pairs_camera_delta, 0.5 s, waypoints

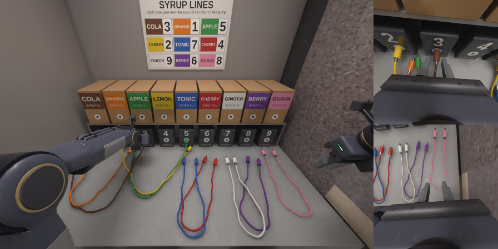R 387 109 391, 0 56 83, 100 0 0, 30. L -219 90 715, 0 23 97, 100 0 0, 30. Base. Head 0 31. Camera 514, 0 -86 -52

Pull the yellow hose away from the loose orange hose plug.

R: position x=+0 y=+0 z=+0 | L: position x=-42 y=+26 z=-57 rotation rx=-16.3 ry=+2.3 rz=+1.7 | base forward=+0 left=+0 turn_left=+0.0 | head pan=-0.1 tilt=+0.1
